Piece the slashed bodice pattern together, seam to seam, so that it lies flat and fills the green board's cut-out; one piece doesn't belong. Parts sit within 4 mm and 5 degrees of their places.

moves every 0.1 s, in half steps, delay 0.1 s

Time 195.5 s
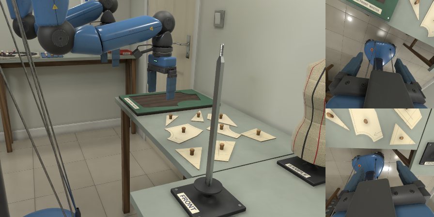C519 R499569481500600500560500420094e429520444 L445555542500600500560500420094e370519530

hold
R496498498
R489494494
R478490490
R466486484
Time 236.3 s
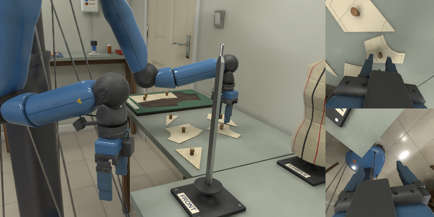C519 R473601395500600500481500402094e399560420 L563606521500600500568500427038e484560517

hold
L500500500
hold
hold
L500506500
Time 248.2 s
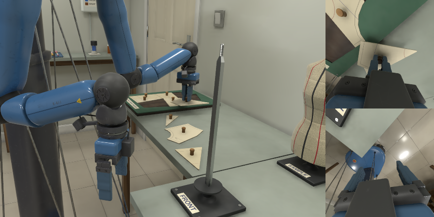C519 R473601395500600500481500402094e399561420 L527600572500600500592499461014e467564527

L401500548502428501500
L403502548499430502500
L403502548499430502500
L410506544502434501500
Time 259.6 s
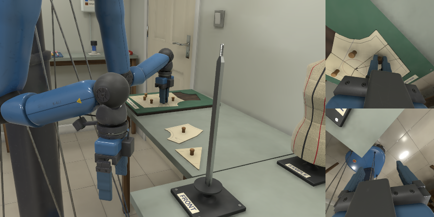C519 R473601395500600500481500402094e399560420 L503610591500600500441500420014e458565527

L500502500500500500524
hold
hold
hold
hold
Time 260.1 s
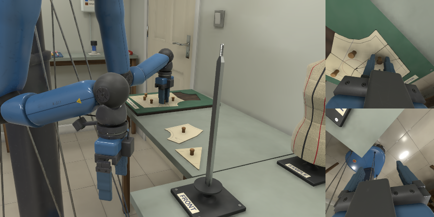C519 R473601395500600500481500402094e399561420 L503611591500600500441500420036e458565527

hold
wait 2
L500490500
L500480496500498500500
L504466484500492500500
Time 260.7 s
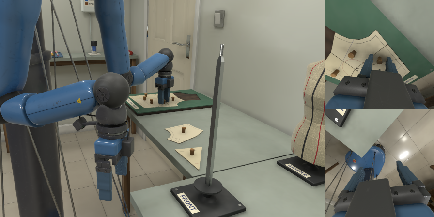C519 R473601395500600500481500402094e399561420 L503610591500600500441500420038e458565527

L508460468500488500500
L514468441500478500500
L519482419500470500500
L520494409500466500500
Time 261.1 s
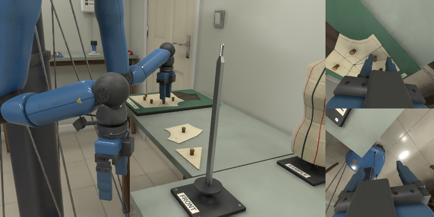C519 R473600395500600500481500402094e399560420 L505602584500600501449500414038e457566524

L522498405498464499500
L522500405498462499500
L522502405498462499500
L525502404498464499500
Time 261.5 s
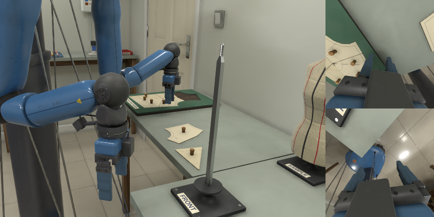C519 R473601395500600500481500402094e399561420 L510601563500600501474501403038e450566515

L525500404498464499500
L523500403498462499500
L523502403498462499500
L525504404498462499500
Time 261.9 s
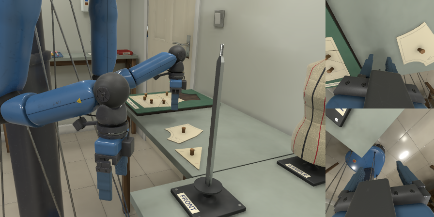C519 R473601395500600500481500402094e399561420 L515601542500600501502501400038e444566513

L524504406497464501500
L521506411497466501500
L521510420498470499500
L518514434498476499500
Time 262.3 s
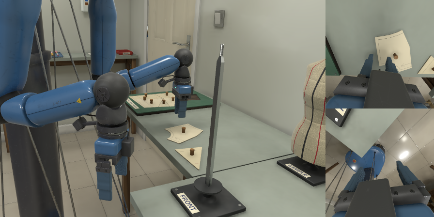C519 R473601395500600500481500402094e399561420 L520602522500600500530501404038e444566515

L513516450498480499500
L507516470500488500500
L503514486500494500500
L503508495
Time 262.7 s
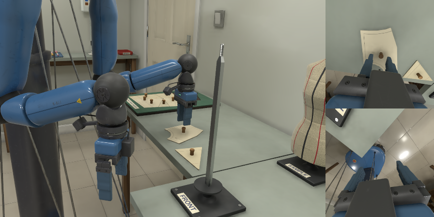C519 R473601395500600500481500402094e399561420 L523606511500600501543501410038e445566516

hold
L500500500
hold
hold
L499508502
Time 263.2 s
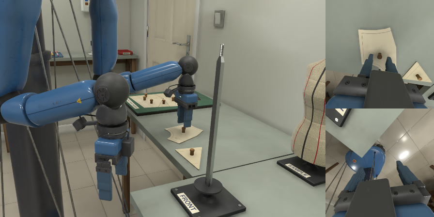C519 R473601395500600500481500402094e399561420 L523607510500600500544500410038e446566516

L499516502
L498522499
L498524499
L500520500
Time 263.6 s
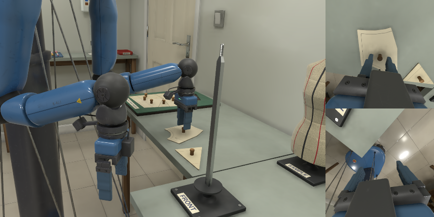C519 R473601395500600500481500402094e399561420 L523610510500600500544500410038e445566516

L500514500
hold
hold
L500500500498500499462
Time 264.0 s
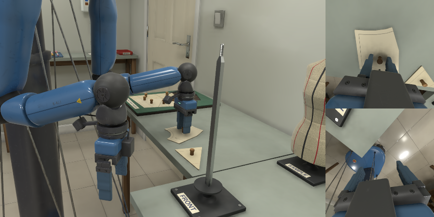C519 R473601395500600500481500402094e399561420 L523613510500600500544500410038e444566516

hold
hold
hold
hold
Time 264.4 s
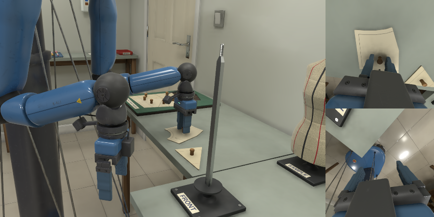C519 R473601395500600500481500402094e399561420 L523613510500600500544500410027e444566516

hold
hold
hold
L500490500
L501480503500502500500
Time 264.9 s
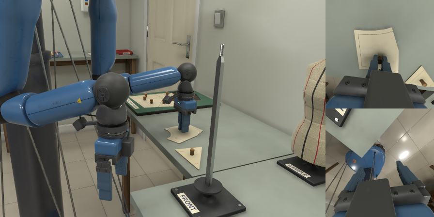C519 R473601395500600500481500402094e399561420 L523613510500600500544499410014e444566516

L502466513500508500500
L504454527500514500500
L505454553502526501500
L507462579502538501500
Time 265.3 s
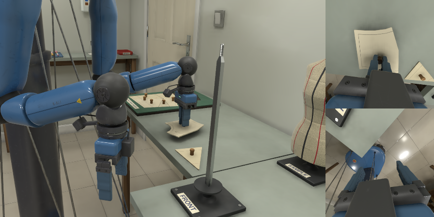C519 R473601395500600500481500402094e399561420 L523606513500600499539499408014e445566515

L510476594500546500500
L511488602500550500500
L509496605502550501500
L511498606503550499500
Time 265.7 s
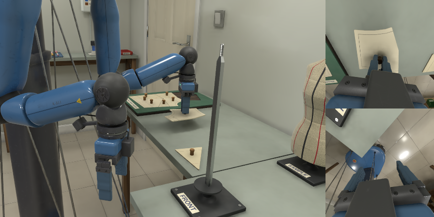C519 R473601395500600500481500402094e399561420 L525600533500600499507499400014e451566515

L511500606503552499500
L511500606502552501500
L511500606502552501500
L511500606503552499500
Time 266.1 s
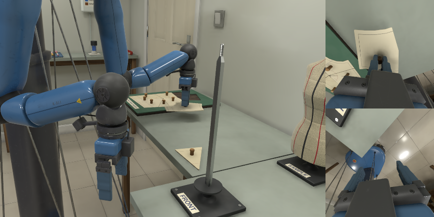C519 R473601395500600500481500402094e399561420 L527600556500600499468499405014e460566520

L512500604501552498500
L512500604500552500500
L511500606502552501500
L511500606503552499500
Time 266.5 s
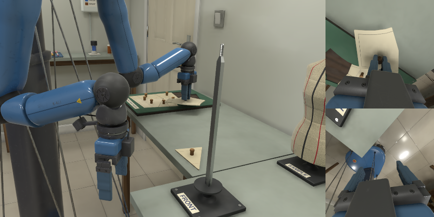C519 R473601395500600500481500402094e399560420 L529600579500600499434499425014e470563531

L512500607503552499500
L512498604500552500500
L512498604500552500500
L510502603503552499500
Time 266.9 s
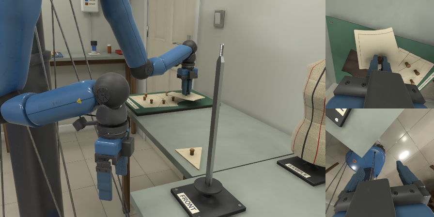C519 R473601395500600500481500402094e399561420 L532600602500600499410499456014e478557545

L510506594503546499500
L510512583501540498500
L507520563501532498500
L504524543503522499500
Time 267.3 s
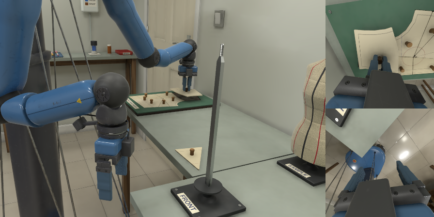C519 R473600395500600500481500402094e399560420 L534602623500600499400500490014e485547560

L504522523502512501500
L502516508
L501510503500502500500
hold
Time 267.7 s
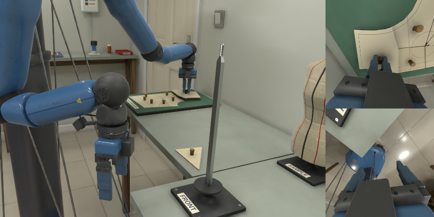C519 R473600395500600500481500402094e399560420 L534607629500600500400500501014e487542565

hold
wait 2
L501498498
hold
hold
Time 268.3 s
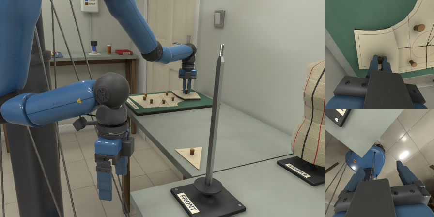C519 R473601395500600500481500402094e399561420 L534607629500600500400500502014e487542565

hold
L500504500
L502508501
L504510502
L502510501
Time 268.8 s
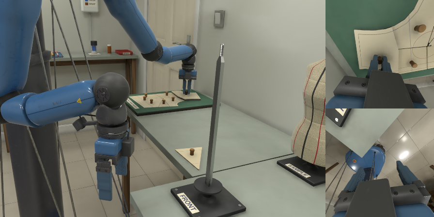C519 R473601395500600500481500402094e399561420 L534608629500600500400500502014e487542565

L499510497
L498506499
L500502500
L500500500
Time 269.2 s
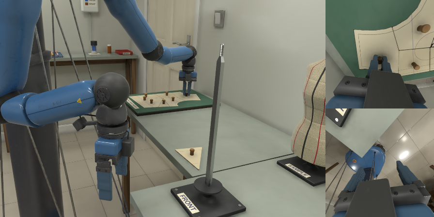C519 R473601395500600500481500402094e399561420 L535610629500600500400500502014e488541566

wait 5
L498502499
hold
hold
L498502499500500500524
hold
hold
hold
hold
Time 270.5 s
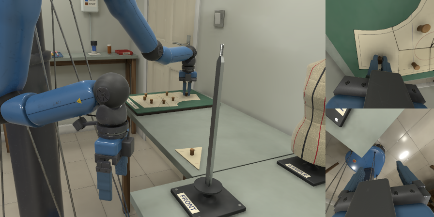C519 R473601395500600500481500402094e399560420 L535610629500600500400500502018e488541566

L502498501
hold
hold
hold
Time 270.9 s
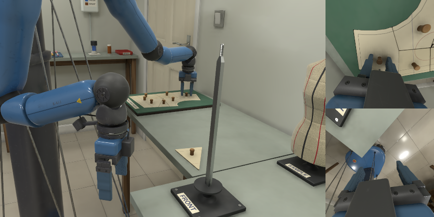C519 R473600395500600500481500402094e399561420 L535611629500600500400500502038e488541566

L500490500501500498500
L500480496501500498540
L504464489500500500540
L509454475500500500540
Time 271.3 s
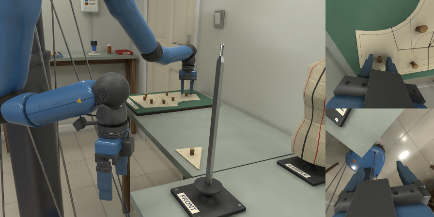C519 R473600395500600500481500402094e399561420 L535608628500600500400500501038e487543565

L520460447500500500540
L530474420500500500540
L535486407500500500527
L537496402
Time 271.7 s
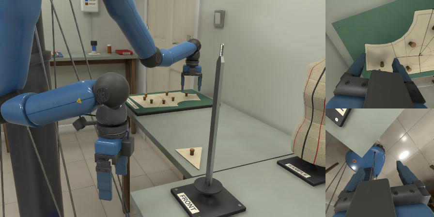C519 R473600395500600500481500402094e399561420 L540600615501600501400501501078e487548557

L538500400
L537502399
L537502399
L536500404
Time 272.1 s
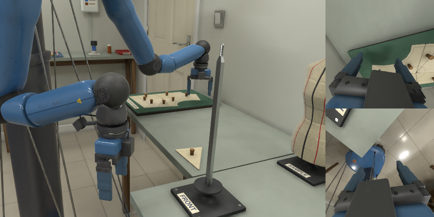C519 R473600395500600500481500402094e399561420 L548600593501600501400501501094e486554545

L535498410
L531500419
L525500434
L519500449
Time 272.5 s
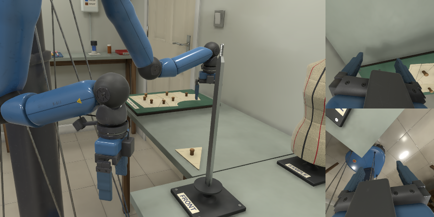C519 R473601395500600500481500402094e399561420 L556600574501600501400501501094e487556536

L512500466
L509500480
hold
L501498498
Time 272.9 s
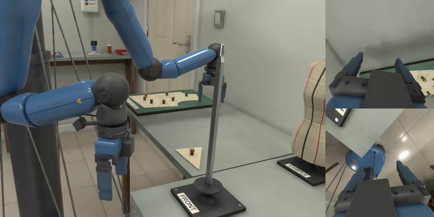C519 R473601395500600500481500402094e399561420 L558600567500600501400500501094e487557533

hold
hold
hold
hold
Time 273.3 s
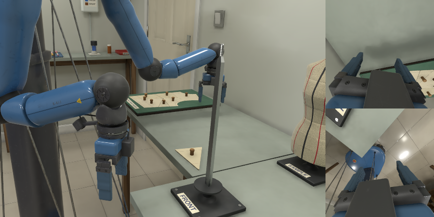C519 R473601395500600500481500402094e399561420 L558600567501600500400501501094e487557533

hold
hold
L500500500
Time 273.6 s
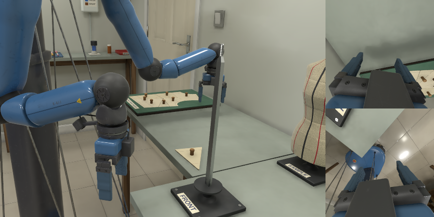C519 R473601395500600500481500402094e399561420 L558600567501600500400501501094e487557533

done
